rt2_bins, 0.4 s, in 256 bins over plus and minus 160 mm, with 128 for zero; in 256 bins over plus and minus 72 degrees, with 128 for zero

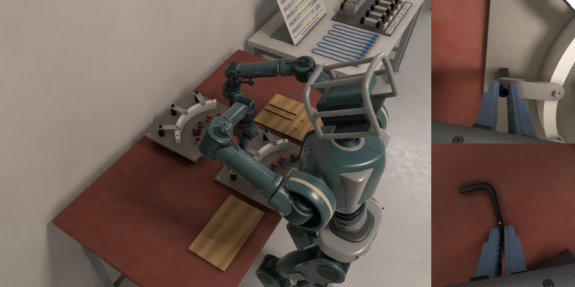R 615 -247 2, 0 0 -100, -89 45 0, 6. L 419 -34 66, 0 1 -100, -100 7 0, 12. Base. Camera -159 873 1239, 42 -53 -74, -80 -59 -3

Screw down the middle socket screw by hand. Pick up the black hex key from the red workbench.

0 126 129 176 129 128 127 255 128 128 128 127 128 56 255 128 128 128
